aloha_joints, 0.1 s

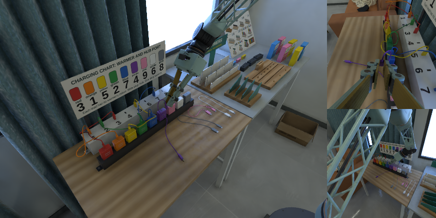R joints 1 46 94 54 56 -119, 861 217 172, -1 67 -74, 98 -13 -13, 11. Torso joints 90. Camera 370 715 744, 55 -51 -66, -69 -72 -2
[0.014, 0.805, 1.646, 0.949, 0.978, -2.078, 0.07, 0.090]

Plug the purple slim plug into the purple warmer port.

[0.034, 0.838, 1.628, 1.007, 1.014, -2.264, 0.00, 0.090]
